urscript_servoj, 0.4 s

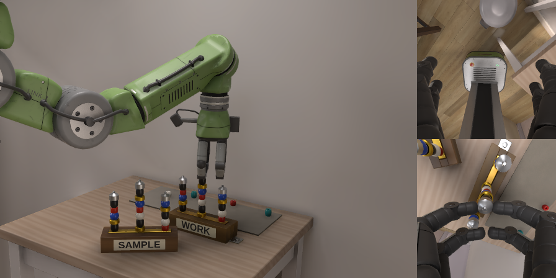R joints 63 -14 66 61 117 152 69, 268 -561 943, 0 1 -100, 97 -25 0, 14, tips 19 -16 131, 18 14 131, -18 9 129, -18 -10 128. L joints -29 -11 80 45 118 150 -123, 459 -10 987, 0 0 -100, 0 -100 0, 126, tips 18 74 147, 18 -74 147, -18 -74 147, -18 74 147. Torso joints 756. Base. Camera -658 -377 1253, 96 -18 -23, -18 -98 3
servoj([1.0959, -0.2391, 1.1554, 1.0729, 2.0413, 2.6461, 1.2014]) # right
rq_move(226) # right
set_thumb([0.019, -0.016, 0.131]) # right
set_index([0.018, 0.014, 0.131]) # right
set_middle([-0.018, 0.009, 0.129]) # right
set_ring([-0.018, -0.010, 0.128]) # right
servoj([-0.4990, -0.1981, 1.3976, 0.7838, 2.0584, 2.6235, -2.1549]) # left
rq_move(0) # left
set_thumb([0.018, 0.074, 0.147]) # left
set_index([0.018, -0.074, 0.147]) # left
set_middle([-0.018, -0.074, 0.147]) # left
set_ring([-0.018, 0.074, 0.147]) # left
set_torso([0.756])
set_base([0.000, 0.000, 0.0000])

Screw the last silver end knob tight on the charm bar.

servoj([1.0950, -0.2400, 1.1536, 1.0773, 2.0355, 2.6524, 1.2162]) # right
rq_move(215) # right
set_thumb([0.019, -0.019, 0.131]) # right
set_index([0.018, 0.018, 0.131]) # right
set_middle([-0.018, 0.013, 0.129]) # right
set_ring([-0.018, -0.014, 0.129]) # right
set_base([0.000, 0.000, 0.0001])
